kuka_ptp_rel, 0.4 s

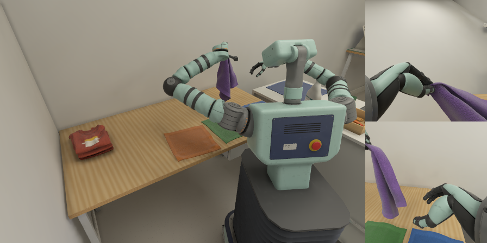R joints 90 55 -43 95 109 -68 76, 601 -25 1037, -20 68 -71, 96 28 0, 46, tips 12 10 104, 18 69 105, 4 68 105. L joints 99 82 -44 121 69 -72 82, 591 171 1172, 68 -18 -71, -69 18 -71, 0, tips 14 -31 105, 18 -43 106, 6 -43 104. Torso joints 130. Base. Camera -630 452 1523, 84 -2 -55, -5 -100 -4

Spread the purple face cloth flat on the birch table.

R: PTP_REL {A1 0.35, A2 0.07, A3 -0.17, A4 0.66, A5 -0.39, A6 -0.07, A7 0.87}
R: GRIP(46.0)
L: PTP_REL {A1 -0.22, A2 0.89, A3 0.37, A4 0.58, A5 0.25, A6 0.35, A7 0.10}
SET_base({forward -8.7, left 8.7, turn_left 1.30})
